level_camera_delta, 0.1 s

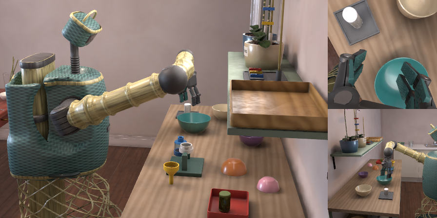R 136 626 2242, 12 99 11, 67 0 -75, 77. Camera 758, 0 29 96, 100 0 0

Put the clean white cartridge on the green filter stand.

R498507551496490504503
